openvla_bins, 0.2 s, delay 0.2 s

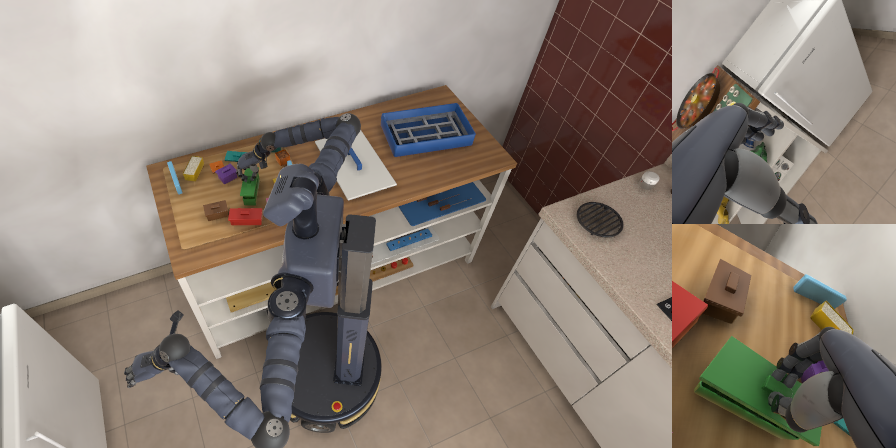R -362 -191 1998, -1 61 80, -100 -1 0, 10, tips 16 36 123, 23 61 125, 6 61 124, -10 43 56, -22 42 51. L -508 418 1349, -1 61 79, 100 -1 3, 96, tips 15 12 123, 21 -106 124, 4 -106 125, -13 -107 122, -28 -104 102. Base. Camera 1572, 1 -61 -79

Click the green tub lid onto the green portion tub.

128 134 137 126 126 127 0 128 128 128 128 128 128 128 128 128 128 128 128 128 128 128 128 128 128 128 128 128 255 128 128 128 128 128 128 128 128 128 128 128 128 128 128 128 128 128 128
